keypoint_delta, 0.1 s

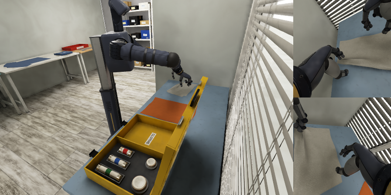R 304 547 1185, 1 100 0, 99 -1 15, 45, tips 15 17 124, 24 77 126, 6 77 125, -10 40 66, -22 39 59. L 266 547 1367, 0 99 -10, -99 1 13, 45, tips 15 -17 124, 24 -77 125, 7 -77 125, -10 -40 66, -21 -39 59. Base. Camera 622, -3 48 88, 100 7 0

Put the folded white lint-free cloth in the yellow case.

R518509506499500491502499514t500500500i500500500m500500500r500500499l500501500 L491510484508499490500499507t500500500i500500500m500500500r500500500l500500499 B500500500
